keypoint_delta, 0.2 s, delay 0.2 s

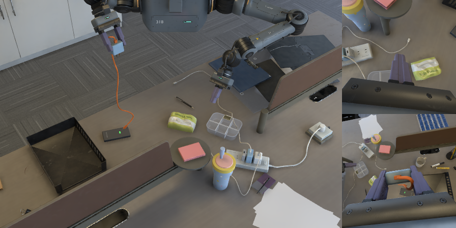R -197 911 1286, 40 78 -48, -78 0 -63, 49. L 215 1274 1375, -38 76 -52, -77 5 63, 0. Base. Camera 1519, 1 71 71, 100 -1 0

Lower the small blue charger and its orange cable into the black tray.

R418495472485499481494499500 L500499500 B500500500
